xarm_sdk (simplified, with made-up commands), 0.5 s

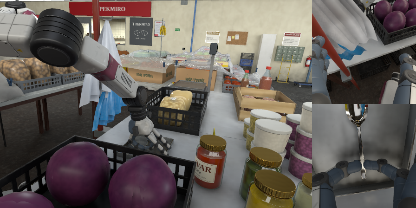R 651 -262 15, 22 1 -98, 70 -69 15, 1, tips 0 -13 128, 23 93 137, 0 7 130, -23 93 137. L 407 58 338, 39 -80 -46, -92 -39 -11, 126, tips 0 76 145, 23 -74 147, 0 -74 147, -23 -74 147. Camera 348 -906 421, 45 85 -29, 89 -45 6
right.set_servo_cartesian([650.9, -261.7, 15.4, 171.3, -8.9, 46.8])
right.set_gripper_position(10)
right.move_thumb(0.0, -12.7, 128.3)
right.move_index(23.0, 93.0, 137.2)
right.move_middle(0.0, 6.5, 130.5)
right.move_ring(-23.0, 93.4, 137.0)
left.set_servo_cartesian([407.1, 57.9, 338.1, -166.3, -62.0, -79.2])
left.set_gripper_position(850)
left.move_thumb(0.0, 75.8, 144.9)
left.move_index(23.0, -74.1, 146.5)
left.move_middle(0.0, -74.1, 146.5)
left.move_ring(-23.0, -74.1, 146.5)

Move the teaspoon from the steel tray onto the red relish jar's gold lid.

right.set_servo_cartesian([650.9, -261.7, 44.1, 171.3, -8.9, 46.8])
right.set_gripper_position(0)
right.move_thumb(0.0, -10.7, 127.3)
right.move_index(23.0, 90.5, 138.0)
right.move_middle(0.0, 3.6, 129.5)
right.move_ring(-23.0, 95.1, 135.9)
left.set_servo_cartesian([407.0, 58.0, 338.1, -166.3, -62.0, -79.2])
